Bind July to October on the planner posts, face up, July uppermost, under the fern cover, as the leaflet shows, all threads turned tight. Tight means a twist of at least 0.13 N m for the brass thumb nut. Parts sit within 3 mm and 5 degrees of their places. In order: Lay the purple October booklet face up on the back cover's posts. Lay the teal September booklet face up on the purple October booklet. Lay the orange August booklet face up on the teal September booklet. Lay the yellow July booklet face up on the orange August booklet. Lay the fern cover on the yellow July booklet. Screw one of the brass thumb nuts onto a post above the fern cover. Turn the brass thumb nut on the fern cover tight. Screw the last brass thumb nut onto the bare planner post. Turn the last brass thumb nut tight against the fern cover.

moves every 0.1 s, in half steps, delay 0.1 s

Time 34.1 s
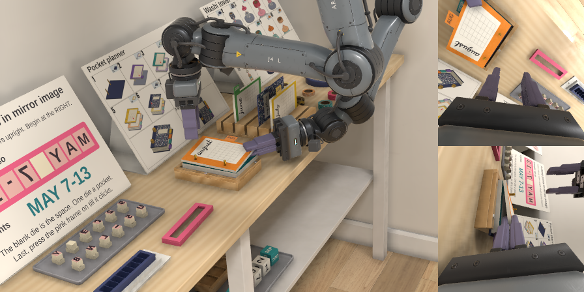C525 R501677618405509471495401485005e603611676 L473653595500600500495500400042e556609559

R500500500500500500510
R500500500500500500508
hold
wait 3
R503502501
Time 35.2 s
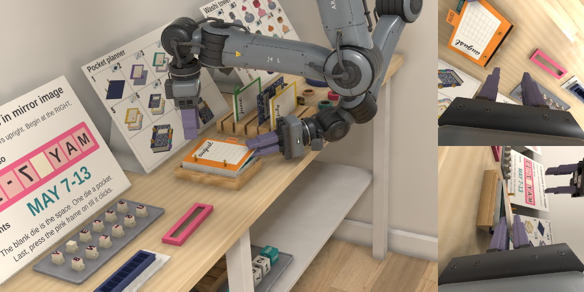C525 R503676619405509471495401485013e604611677 L473653595500600500495500400042e556609559

R552486529515488504500
R544470540529478507500
R536464552538472507500
R538466555541468508500
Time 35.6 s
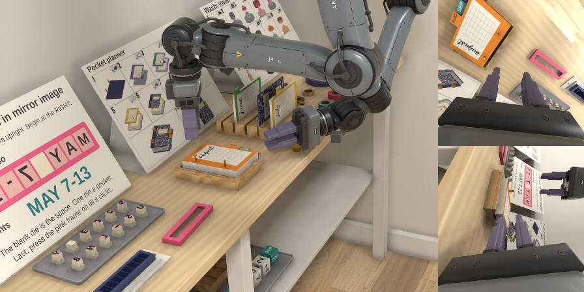C525 R515673625407511464499403474020e612609692 L473653595500600500495500400042e556609559

R540466561541466508500e496452633
R540466565539466509500e494442628
R540468570540466511500e497434615
R542470569540466511500e499426606
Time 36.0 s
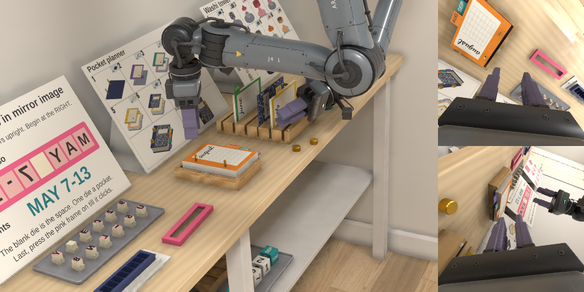C525 R524666639418520447514416447020e613599721 L473653595500600500495500400042e556609559

R541470572541468508500
R538470575541468508500
R537470573539466509500
R537472573539466509500
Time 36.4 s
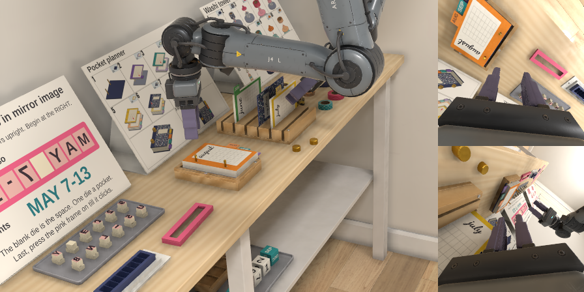C525 R533659654431534436534438429020e614581742 L473653595500600500495500400042e556609559

R536476576542468510500
R535480579542468510500
R528484577539466509500
R520490579539466509500
